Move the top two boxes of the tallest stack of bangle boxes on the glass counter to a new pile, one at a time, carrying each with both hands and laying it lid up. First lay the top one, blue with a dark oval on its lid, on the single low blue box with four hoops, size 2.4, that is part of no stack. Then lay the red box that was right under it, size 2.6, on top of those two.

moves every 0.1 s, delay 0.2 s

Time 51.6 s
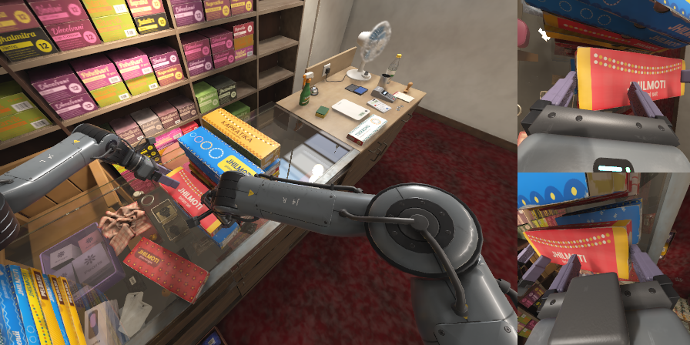C550 R461652329466589530567545441094e542559273 L416653365558581510558468425094e387573283

R499523503 L504524500
R498515503 L503516500499501499500
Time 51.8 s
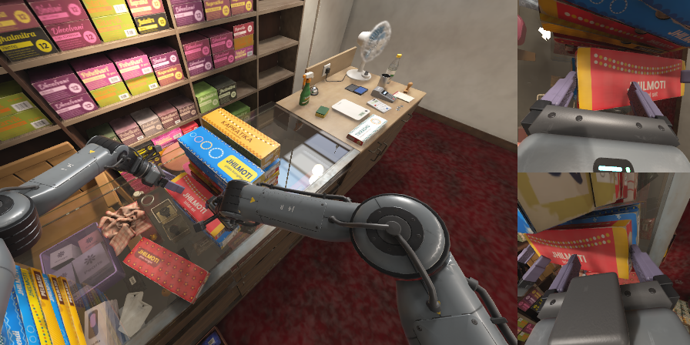C550 R462661330466589530567545441094e541564273 L417662366558581511558468425094e390578284

R498511503 L503512500
R498508503 L503511499
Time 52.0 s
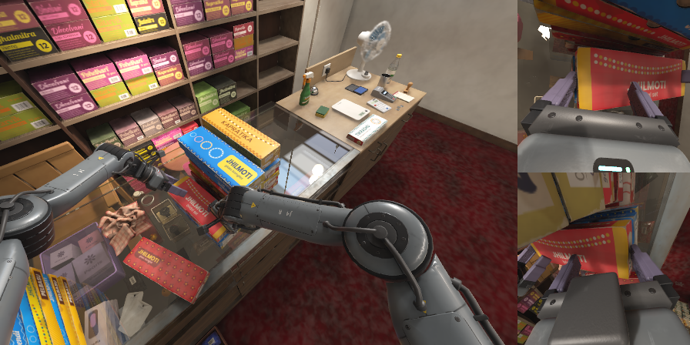C550 R462666330466589530567546441094e541567273 L417667366558581511558468425094e392580285

R498505502 L504507498
R497502501 L504504498
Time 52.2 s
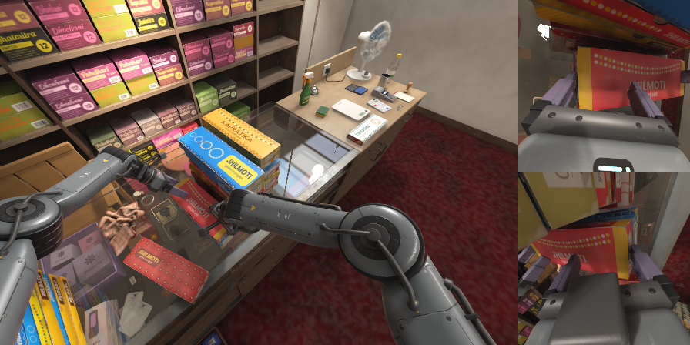C550 R462668330466589530567546441094e540569273 L417669366558581511558468425094e393582285

hold
hold
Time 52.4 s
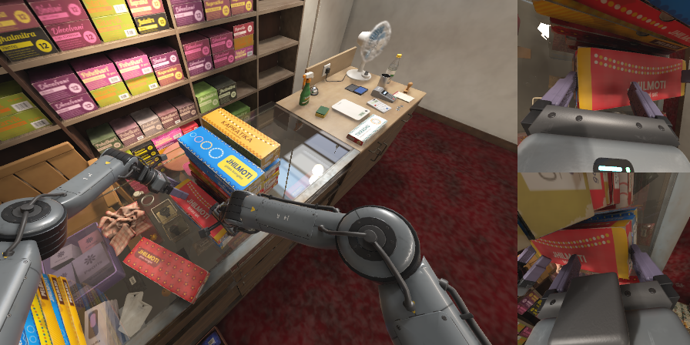C550 R462669330466589530567546441094e540569273 L417670366558581511558468425094e393583285

hold
R499501500 L502501499
R501500499 L500501501
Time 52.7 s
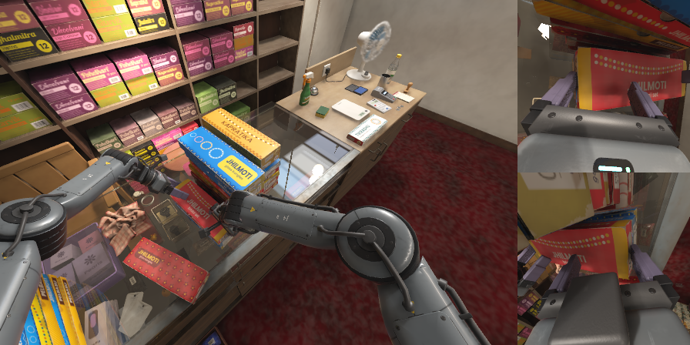C550 R462669330466589530567545441094e540569273 L417671366558581511558469425094e393583285

R505500496 L496501504
R509499493 L492500507
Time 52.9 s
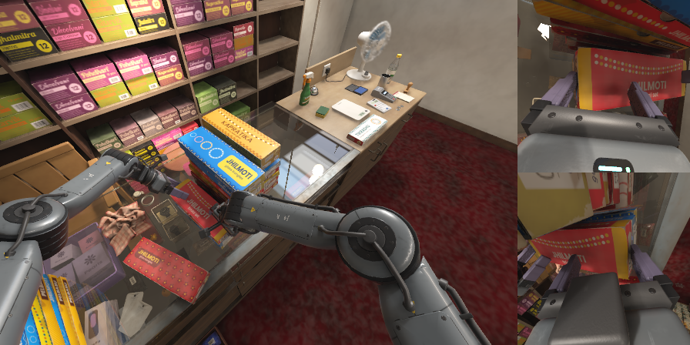C550 R462669330465589530567546441094e541569273 L417671367558581510558468425094e394583286

R509496493 L493497507
R506492494 L495491505
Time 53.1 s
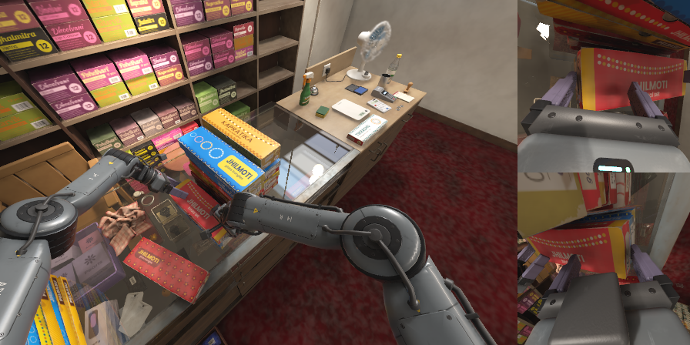C550 R464669329465588531566547441094e543568274 L415671368559580510557467425094e398585287

R503481497500499500500 L496480503
R501469499 L498468502
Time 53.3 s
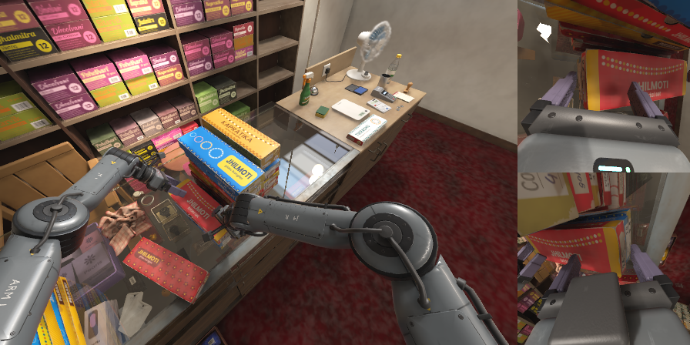C550 R465668328465588531566547441094e544567274 L414670369559580510557467425094e399586288

R500459501 L499459501
R499454500 L499453499
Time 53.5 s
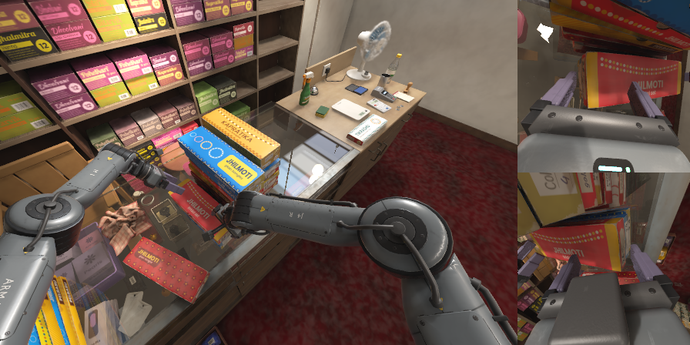C550 R466661327465588531567547442094e547562274 L414662370559580510557467425094e397580288

R496451497 L496451496
R493452494 L493452494
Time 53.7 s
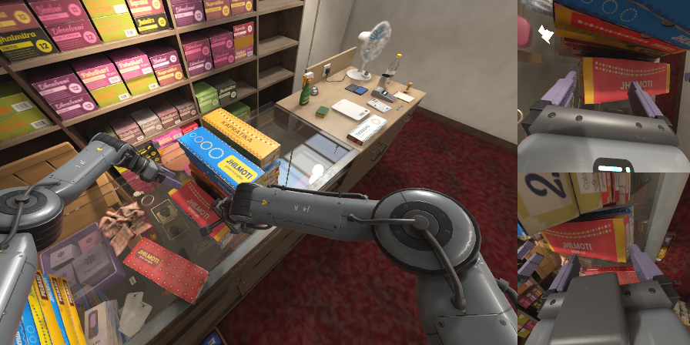C550 R466651327465588531567547442094e549555273 L413652369559580510557468425094e393572286

R489459491 L490459491
R488468489 L489467489
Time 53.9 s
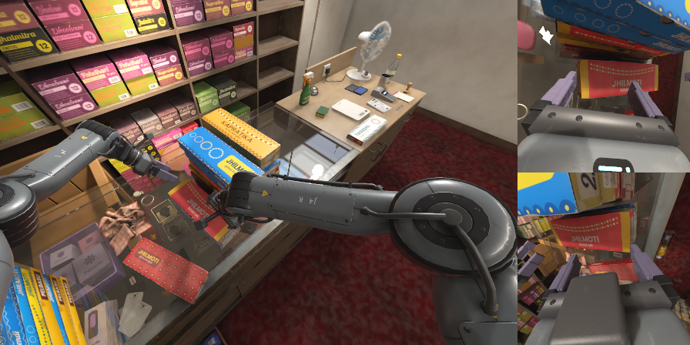C550 R464640326465588531567547442094e550548272 L412641368559580510558468425094e389565284

R491479491 L491479491
R495490495 L495490494
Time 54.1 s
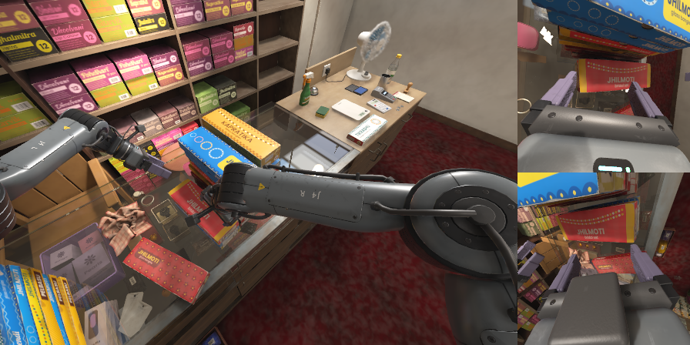C550 R462632323465588531567547442094e549543270 L409634366559580510558468425094e385560282

R498497498 L499497497
hold
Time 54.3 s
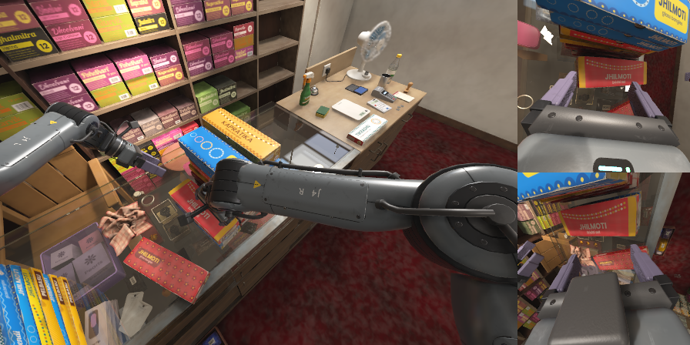C550 R461630322465588531567547442094e549542270 L408631365559580510557468425094e384559281

hold
hold
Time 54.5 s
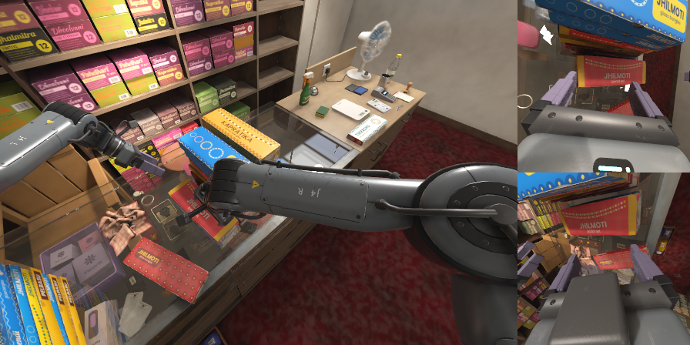C550 R460629322465588531567547442094e548542270 L408631364559580510557467425094e384558280

hold
hold
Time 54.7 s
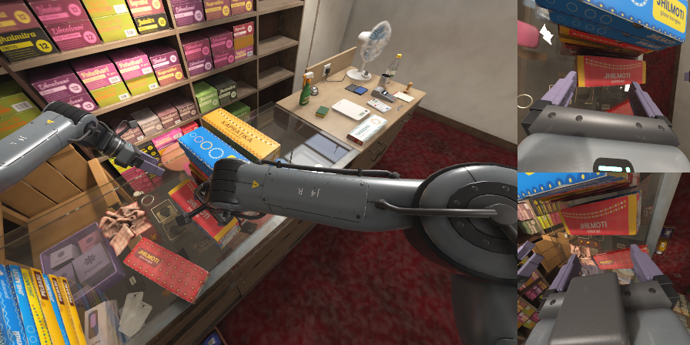C550 R460629322465588531567547442094e548542270 L408631364559580510557467425094e384558281

hold
hold
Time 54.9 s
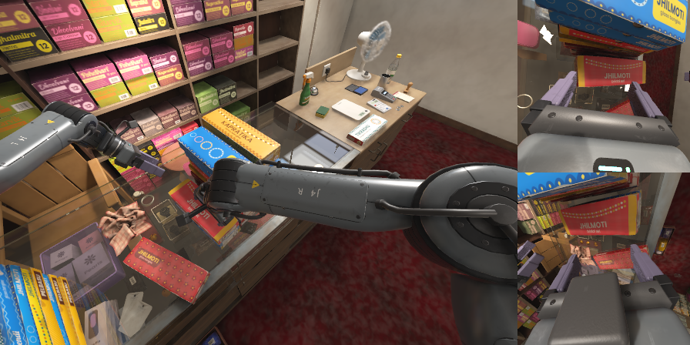C550 R460629322465588531567547442094e548542270 L408631364559580510557467425094e384558281

hold
hold
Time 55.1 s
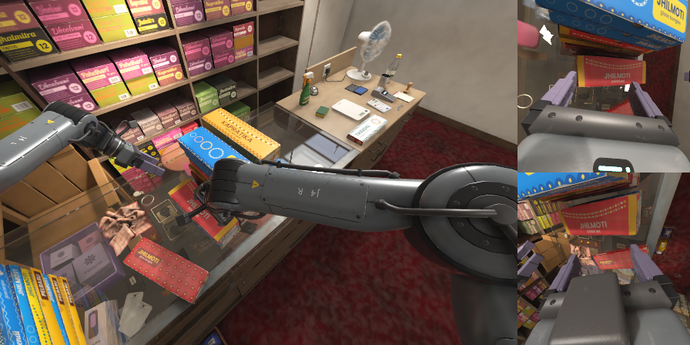C550 R460629322465588531567547442094e548542270 L408631364559580510557467425094e384558281

done
